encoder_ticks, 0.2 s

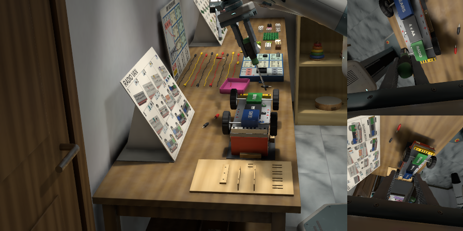R joints 96 59 -74 108 125 -76 -37, 545 -192 316, 0 66 -75, -100 0 0, 52. L joints 119 8 -104 89 136 -96 -41, 480 -9 294, -33 15 -93, 84 -40 -37, 30. Torso joints 608. Base. Camera 718 1789 760, 3 -93 -36, -100 -1 -6
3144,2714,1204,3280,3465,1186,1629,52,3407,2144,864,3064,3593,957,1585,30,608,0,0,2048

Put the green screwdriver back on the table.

3144,2714,1204,3280,3465,1186,1628,52,3403,2172,820,3021,3691,1009,1783,19,608,0,0,2048
